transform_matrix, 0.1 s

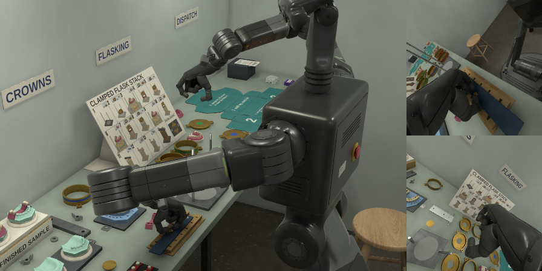R 453 -209 301, 0 0 -100, 100 0 0, 28, tips 16 17 107, 16 77 108, 6 43 74, -10 40 66, -21 39 60. L 354 90 22, 0 0 -100, 34 94 0, 5, tips 18 -32 106, 18 -62 108, 6 -43 74, -10 -40 66, -21 -39 59. Base. Camera -383 1159 944, 46 -78 -43, -86 -51 0
right matrix: 0.001 1.000 -0.002 0.453 1.000 -0.001 0.000 -0.209 0.000 -0.002 -1.000 0.301; gripper: 0.028; thumb: 0.016 0.017 0.107; index: 0.016 0.077 0.108; middle: 0.006 0.043 0.074; ring: -0.010 0.040 0.066; little: -0.021 0.039 0.060
left matrix: -0.941 0.338 -0.002 0.354 0.338 0.941 0.004 0.090 0.003 0.003 -1.000 0.022; gripper: 0.005; thumb: 0.018 -0.032 0.106; index: 0.018 -0.062 0.108; middle: 0.006 -0.043 0.074; ring: -0.010 -0.040 0.066; little: -0.021 -0.039 0.059
base: 0.000 0.000 0.000

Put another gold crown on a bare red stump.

right matrix: 0.001 1.000 -0.002 0.454 1.000 -0.001 0.001 -0.209 0.001 -0.002 -1.000 0.301; middle: 0.006 0.044 0.074; ring: -0.010 0.041 0.065
left matrix: -0.940 0.341 0.000 0.354 0.341 0.940 0.003 0.090 0.001 0.003 -1.000 0.017
